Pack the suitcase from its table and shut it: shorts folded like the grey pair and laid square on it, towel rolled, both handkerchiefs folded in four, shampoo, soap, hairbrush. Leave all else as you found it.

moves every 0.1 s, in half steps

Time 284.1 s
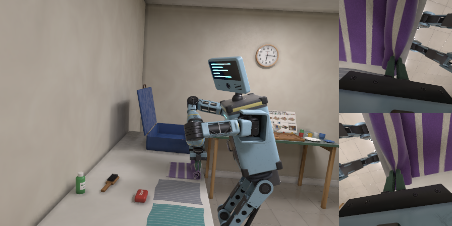C509 R561657675508600499401508508005e553557738 L558657631508600499599492492007e538574562

R484502502498500470500e505536521 L484502502498500470500
R483502503497500469500e504528512 L483502503497500469500
R483506503496500466500 L482504502496500466500
R479504503497500464500 L479500503499500466500
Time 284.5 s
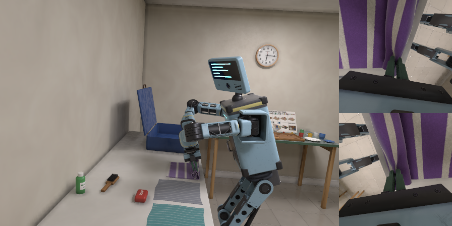C509 R557657676531595497405531508005e553565741 L554658632531595497595469492007e538576562

R474502502496500463500 L477502502500500461500
R474502502497500462500 L474504502498500460500
R477504502497500464500 L476504503497500464500
R479506503498500467500 L479504503497500469500
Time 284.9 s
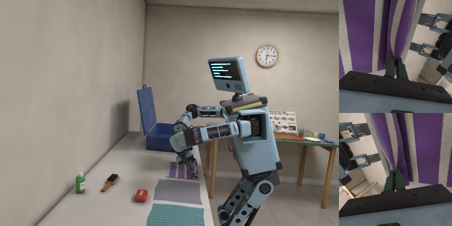C509 R552658676556583495418556507005e552574738 L549659632556583495583444493007e538583566

R483506503497500472500 L482504502498500470500
R484506502498500474500 L483504501499500473500
R484506502498498474500 L486506500498500474500
R487506501500498476500 L487508501497500476500
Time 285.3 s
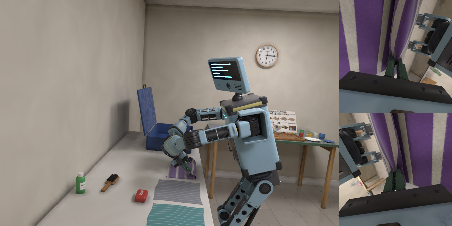C509 R548659676570571494429570506005e551582731 L546659633570571494571430494007e539590573

R489508502498500477500 L487508501498500477500
R492506502499500480500 L490506501499500480500
L494504501e500508522
R500502500 Le499498509
